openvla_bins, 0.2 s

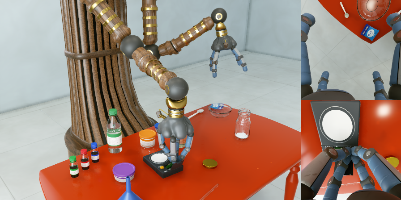R 93 223 1180, 0 93 36, 98 8 -20, 2, tips 0 -9 179, 10 2 181, 0 12 181, -11 2 180. L 418 -172 1661, 23 93 28, -75 35 -56, 195, tips 0 110 179, 110 0 179, 0 -110 179, -110 0 179. Camera 689, -2 -93 -37

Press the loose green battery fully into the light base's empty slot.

129 131 128 128 128 128 0 128 128 128 128 128 128 128 128 128 128 128 128 128 128 128 128 128 128 255 128 128 128 128 128 128 128 128 128 128 128 128
